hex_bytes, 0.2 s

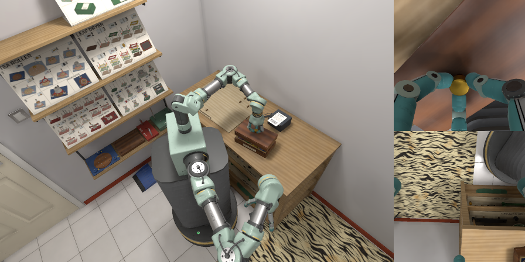R 160 1046 375, 0 100 0, -17 0 99, 142, tips 0 -82 147, 71 41 147, -71 41 147. L 220 1159 935, 0 100 0, 59 0 -81, 16, tips 0 17 146, 14 -9 146, -13 -8 145. Base. Camera 1306, -11 76 64, 99 14 0

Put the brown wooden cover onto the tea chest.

8008008008008008000008008008008008008008008008007FE8037FC8057FE81FE92800800800800800800800800800800800800
